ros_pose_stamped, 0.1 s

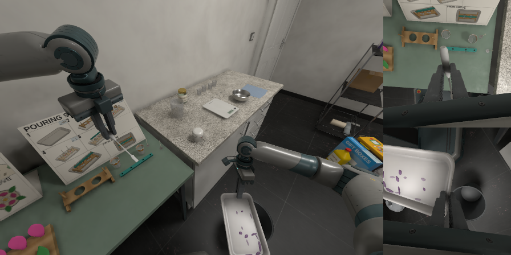R 398 -260 805, -34 3 -94, 94 -8 -34, 9. L 497 231 1159, 13 17 -98, 79 -61 0, 15. Base. Head -6 41. Camera 139 -9 1478, 75 -7 -66, -10 -100 0
right_pose: {position: {x: 0.3982, y: -0.2597, z: 0.8052}, orientation: {x: -0.725, y: -0.666, z: 0.117, w: 0.129}}
right_gripper: {position: 0.0086}
left_pose: {position: {x: 0.4972, y: 0.2312, z: 1.1592}, orientation: {x: -0.893, y: -0.437, z: -0.097, w: 0.045}}
left_gripper: {position: 0.0150}
base: {forward: 0.0000, left: 0.0000, turn_left: 0.000}
head: {pan: -0.100, tilt: 0.720}

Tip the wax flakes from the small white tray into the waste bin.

right_pose: {position: {x: 0.3981, y: -0.2598, z: 0.7813}, orientation: {x: -0.725, y: -0.666, z: 0.118, w: 0.130}}
right_gripper: {position: 0.0000}
left_pose: {position: {x: 0.4974, y: 0.2311, z: 1.1343}, orientation: {x: -0.893, y: -0.437, z: -0.096, w: 0.045}}
left_gripper: {position: 0.0000}
